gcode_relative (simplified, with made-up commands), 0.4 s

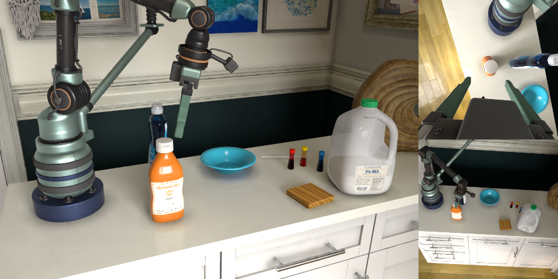R 302 64 247, -22 -5 -98, -44 90 6, 80. Camera 706 -647 522, -40 85 -36, 91 42 0

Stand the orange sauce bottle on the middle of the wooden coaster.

G91 G1 X-1.7 Y0.1 Z-6.1
